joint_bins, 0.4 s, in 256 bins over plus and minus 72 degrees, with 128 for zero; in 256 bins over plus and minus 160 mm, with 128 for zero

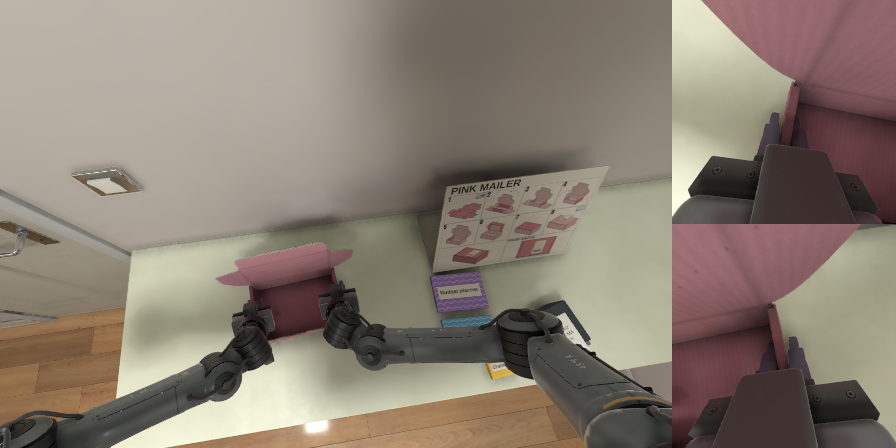R joints 22 22 -91 88 35 -67 58, 381 -50 48, 57 -7 -82, -3 -100 6, 16. L joints 28 41 -96 98 23 -61 75, 382 180 47, 57 9 -81, 5 -100 -8, 16. Torso joints 719. Base. Head -12 68. Camera 216 -12 927, 37 -8 -92, -21 -98 0

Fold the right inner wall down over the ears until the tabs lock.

128 128 128 129 128 127 128 35 128 127 128 128 129 128 128 37 128 124 117 129 128 128
